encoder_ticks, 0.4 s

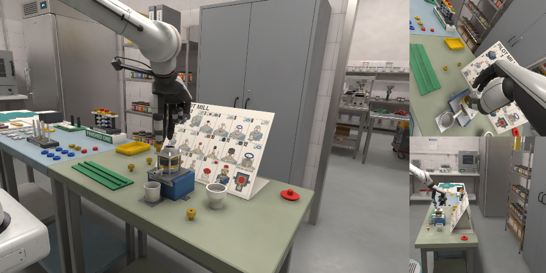R joints 30 -2 116 23 63 -98, 524 -121 188, -1 0 -100, 86 51 -1, 34, tips 29 38 178, 34 93 178, 9 94 178, -14 57 93, -30 56 84. Torso joints 514. Base. Camera 3 -631 371, 80 55 -25, 57 -82 5
2387,2020,3370,2312,2762,931,34,29,38,178,34,93,178,9,94,178,-14,57,93,-30,56,84,514,0,0,2048

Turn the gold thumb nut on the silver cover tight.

2396,2004,3421,2345,2734,897,32,22,39,177,34,93,178,9,94,178,-14,57,93,-30,56,84,514,0,0,2048
